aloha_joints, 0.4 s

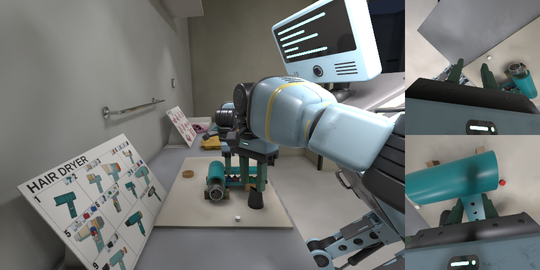R joints 132 13 -90 89 -82 92 -112, 514 -10 96, -1 0 -100, 13 -99 0, 41. L joints 150 59 -94 120 -69 99 109, 427 270 184, 0 0 -100, 73 -68 0, 41. Torso joints 295. Base. Camera 441 748 424, 21 -95 -23, -98 -21 -5
[2.611, 1.036, -1.634, 2.089, -1.208, 1.732, 1.898, 0.37, 2.296, 0.235, -1.575, 1.553, -1.438, 1.600, -1.955, 0.37, 0.295, 0.000, 0.000, 0.000]

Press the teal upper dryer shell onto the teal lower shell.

[2.611, 1.036, -1.634, 2.089, -1.208, 1.732, 1.898, 0.37, 2.278, 0.236, -1.585, 1.558, -1.456, 1.585, -1.952, 0.27, 0.295, 0.000, 0.000, 0.000]
